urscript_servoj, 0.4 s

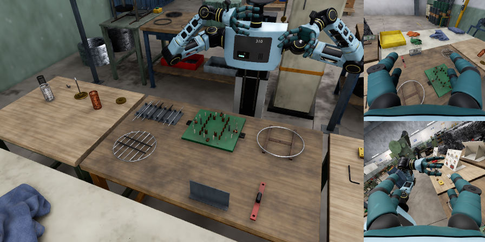R joints 72 42 -23 136 101 -54 131, 296 8 516, 14 99 -9, 90 -17 -41, 101, tips 19 -58 132, 19 59 132, -19 59 132, -19 -59 132. L joints 33 74 22 143 -89 71 -54, 394 199 457, 82 -49 -31, -49 -87 8, 100, tips 19 58 131, 19 -59 132, -19 -59 132, -19 59 132. Torso joints 709. Base. Camera 1482 167 871, -72 -32 -61, -37 93 -6
servoj([1.2520, 0.7308, -0.4040, 2.3725, 1.7704, -0.9352, 2.2857]) # right
rq_move(25) # right
set_thumb([0.019, -0.058, 0.132]) # right
set_index([0.019, 0.059, 0.132]) # right
set_middle([-0.019, 0.059, 0.132]) # right
set_ring([-0.019, -0.059, 0.132]) # right
servoj([0.5826, 1.2908, 0.3811, 2.5002, -1.5467, 1.2434, -0.9411]) # left
rq_move(26) # left
set_thumb([0.019, 0.058, 0.131]) # left
set_index([0.019, -0.059, 0.132]) # left
set_middle([-0.019, -0.059, 0.132]) # left
set_ring([-0.019, 0.059, 0.132]) # left
set_torso([0.709])
set_base([0.000, 0.000, 0.0000])

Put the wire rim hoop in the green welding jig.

servoj([1.3329, 0.6988, -0.6434, 2.3045, 1.5739, -1.0070, 2.4852]) # right
rq_move(99) # right
set_thumb([0.019, -0.041, 0.131]) # right
set_index([0.019, 0.042, 0.131]) # right
set_middle([-0.019, 0.042, 0.131]) # right
set_ring([-0.019, -0.042, 0.131]) # right
servoj([0.4894, 1.2723, 0.3263, 2.3991, -1.5333, 1.3116, -1.0701]) # left
rq_move(98) # left
set_thumb([0.019, 0.041, 0.131]) # left
set_index([0.019, -0.042, 0.131]) # left
set_middle([-0.019, -0.042, 0.131]) # left
set_ring([-0.019, 0.042, 0.131]) # left
set_base([0.000, 0.000, 0.0001])
